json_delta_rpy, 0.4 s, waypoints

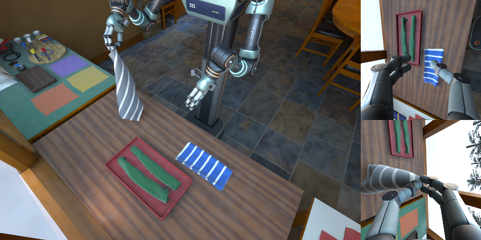R 546 -244 1265, 69 29 -66, 70 0 72, 0, tips 0 -6 143, 12 6 145, -12 5 145. L 513 220 1147, 41 -21 -89, -91 1 -42, 39, tips 0 28 146, 12 -28 147, -12 -28 147. Base. Camera 981 510 1724, -49 -38 -78, -61 79 0

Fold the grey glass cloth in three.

{"right": {"position": {"x": -0.6, "y": 5.8, "z": 7.5}, "rotation": {"roll": -4.9, "pitch": -3.4, "yaw": 5.4}, "thumb": {"thumb_x": 0.0, "thumb_y": 16.0, "thumb_z": -9.0}, "index": {"index_x": 0.0, "index_y": -12.4, "index_z": -6.0}, "middle": {"middle_x": 0.0, "middle_y": -12.3, "middle_z": -6.1}}, "left": {"position": {"x": -2.8, "y": -2.2, "z": -5.8}, "rotation": {"roll": -3.0, "pitch": 0.6, "yaw": 0.0}, "grip": 0.32, "thumb": {"thumb_x": 0.0, "thumb_y": 1.0, "thumb_z": 0.0}, "index": {"index_x": 0.0, "index_y": -0.1, "index_z": -0.1}, "middle": {"middle_x": 0.0, "middle_y": -0.1, "middle_z": -0.1}}, "base": {"forward": -0.1, "left": 0.0, "turn_left": 0.0}}
